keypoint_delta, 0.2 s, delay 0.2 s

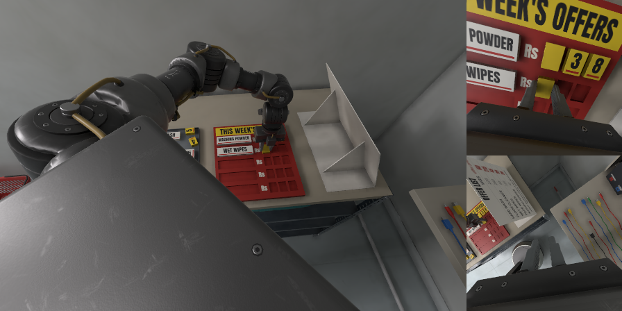R 596 250 152, 3 96 29, 96 6 -28, 20. L 137 690 475, 0 100 1, 100 0 9, 29. Base. Head 44 58. Camera 721, 0 85 53, 100 0 0

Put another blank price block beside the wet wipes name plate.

R500500500 L500501500519500502481500498 B500500500 E499500
